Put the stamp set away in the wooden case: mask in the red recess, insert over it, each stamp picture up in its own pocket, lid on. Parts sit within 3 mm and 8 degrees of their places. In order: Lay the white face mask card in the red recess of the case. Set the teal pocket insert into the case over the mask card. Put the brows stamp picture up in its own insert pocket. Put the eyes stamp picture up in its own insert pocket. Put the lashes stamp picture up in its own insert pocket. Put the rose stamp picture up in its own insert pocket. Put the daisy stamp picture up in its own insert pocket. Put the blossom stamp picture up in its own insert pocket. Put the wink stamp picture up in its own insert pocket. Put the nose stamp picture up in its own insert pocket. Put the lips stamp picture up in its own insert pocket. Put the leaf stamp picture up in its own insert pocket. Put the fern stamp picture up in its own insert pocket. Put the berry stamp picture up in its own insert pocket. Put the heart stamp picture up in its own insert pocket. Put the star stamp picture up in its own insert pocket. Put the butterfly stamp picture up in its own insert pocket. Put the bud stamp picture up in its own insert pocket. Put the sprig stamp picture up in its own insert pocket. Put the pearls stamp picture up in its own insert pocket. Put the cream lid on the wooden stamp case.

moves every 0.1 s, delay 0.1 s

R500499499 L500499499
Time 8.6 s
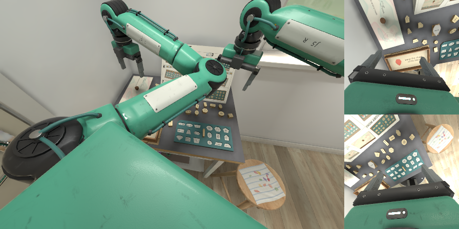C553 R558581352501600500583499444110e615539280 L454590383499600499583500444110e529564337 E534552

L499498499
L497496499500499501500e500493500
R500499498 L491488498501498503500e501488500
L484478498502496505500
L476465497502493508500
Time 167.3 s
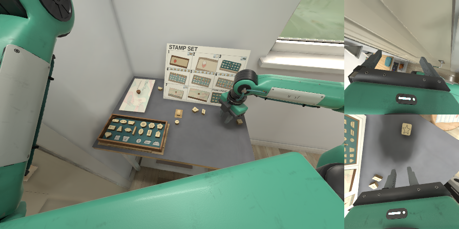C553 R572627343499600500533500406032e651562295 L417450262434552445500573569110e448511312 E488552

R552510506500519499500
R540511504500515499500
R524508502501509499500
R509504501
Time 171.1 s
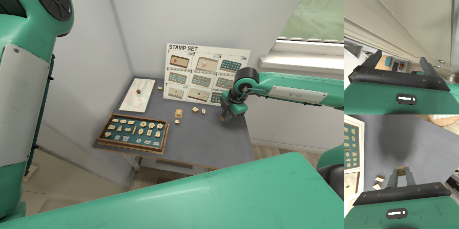C553 R558624340501600501537500407022e642562310 L417450263434552445500573569110e448511312 E488552

R438499489500486501500e455501552
R438499489500486501500e449499550
R438499490500485501500
R439499490500485501500
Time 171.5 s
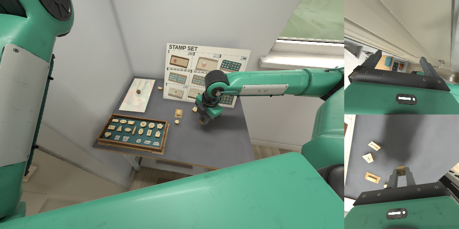C553 R532624336501600501556500417022e621561332 L417450262434552445500573569110e448510312 E488552

R438499490500485500500
R438499489500485500500
R439499489500485501500e436501526
R439499489500485501500
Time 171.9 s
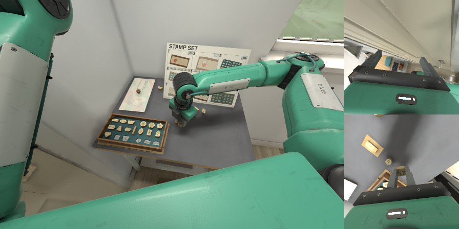C553 R502623332501600500575500434022e593562346 L417449262434552445500573569110e448510311 E488552

R439499490500485501500
R438498490500485501500
R440499490500486501500
R439499490500485501500
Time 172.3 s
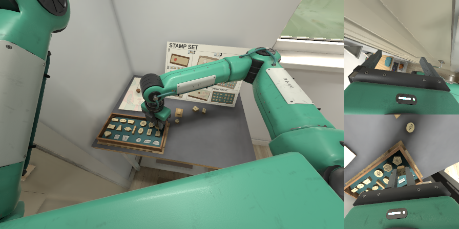C553 R479622328500600500587500450022e565562351 L417448262434552446500572569110e448509311 E488552

R440499490501485501500
R440500490501485501500
R441500490500486501500
R447501491500488500500
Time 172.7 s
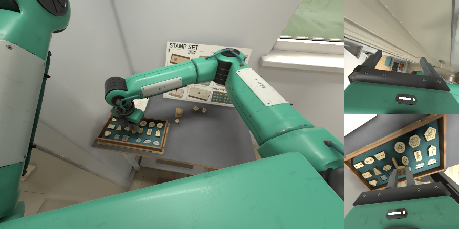C553 R451622324500600500596500473022e539563349 L417448262434552446500572569110e449509311 E488552

R456502493500489501500
R472506496501493501500
R487509499501497501500
R496508500
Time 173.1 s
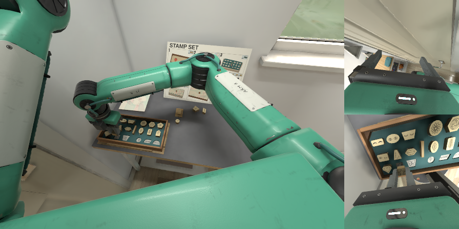C553 R437625322500600501599500484022e526564345 L417448262434552446500572569110e449509311 E488552

R500504500
R501501499500500500500
R501500499
hold
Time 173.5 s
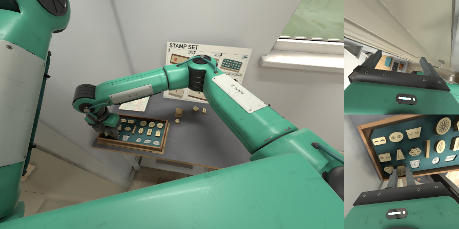C553 R436626322500600501599500484022e526565345 L417448262434552446500572569110e449509311 E488552

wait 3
R502499500
R503499500
hold
hold
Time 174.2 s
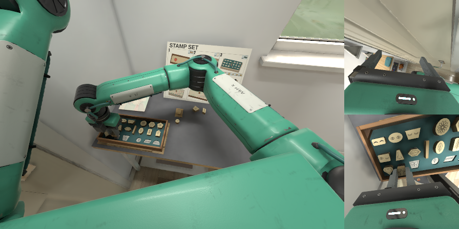C553 R437626322500600501599500484022e527565345 L417448262434552445500572569110e449509311 E488552

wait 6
R501501499500499500500
R501503499
R501506499
R500507499
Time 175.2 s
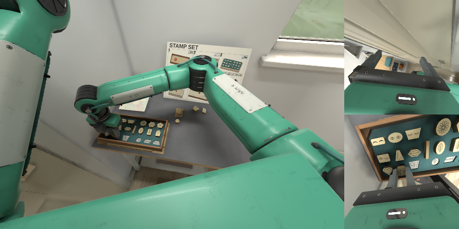C553 R437628322500600501599500485022e527566345 L417448262434552446500572569110e449509311 E488552

R500507499
R500506499
R501505499
R501504499
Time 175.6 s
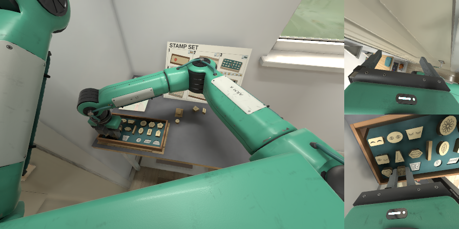C553 R437631322500600500599500485022e526568345 L417448262434552445500572569110e449509311 E488552

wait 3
R501500499500500500510
R501500499500500500507
hold
hold
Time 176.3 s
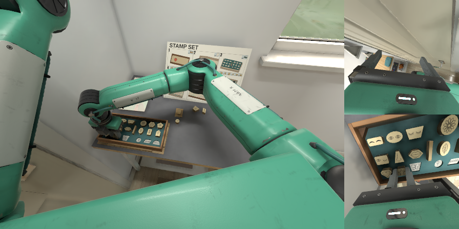C553 R437632322500600501599500485029e526568345 L417448262434552445500573569110e449509311 E488552

hold
hold
R500496500
R500489500
R500484499
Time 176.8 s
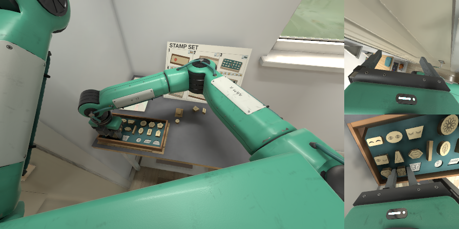C553 R437631322500600500599500485029e526567345 L417448262434552445500573569110e449509311 E488552

R501482499
R503486500500501500507
R506493502500503500500
R516498506500510500500
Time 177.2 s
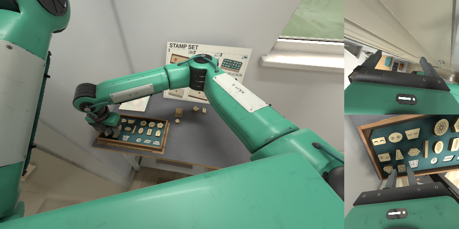C553 R438625322500600500599500484036e528564346 L417448262434552446500572569110e449509311 E488552

R531499513500521500500
R545499520500530500500
R553499523500535500500
R558500525500538500500
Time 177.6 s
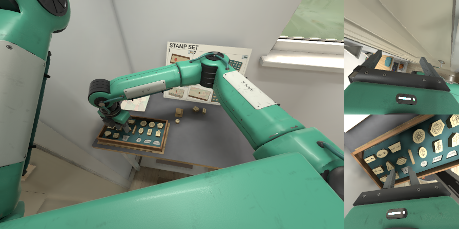C553 R452625329500600501587500451036e546564350 L417448262434552445500573569110e449509311 E488552

R559500525499539499500
R559500526499540499500
R558499525500539499500
R558499525500539499500
